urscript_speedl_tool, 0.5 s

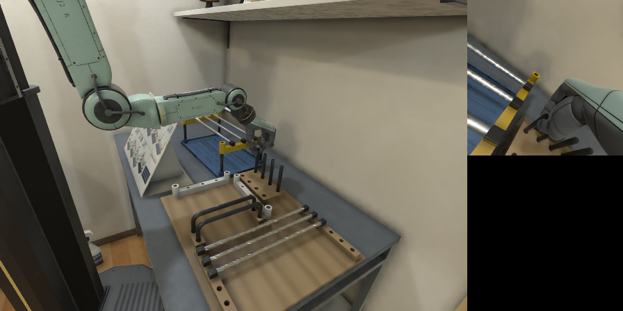R 113 396 803, 5 100 3, 86 -6 51, 0, tips 20 44 148, 21 70 150, 8 52 86, -13 48 76. Base. Camera 524, 2 46 89, 100 -5 0

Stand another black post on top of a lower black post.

speedl(in_tool([0.001, 0.005, -0.077, -0.05, -0.02, -0.05]), a=5)
rq_move(255)
set_thumb([0.000, 0.000, 0.000])
set_index([0.000, 0.000, 0.000])
set_middle([0.000, 0.001, -0.009])
set_ring([0.000, 0.002, -0.009])
set_base([0.000, 0.000, 0.000])
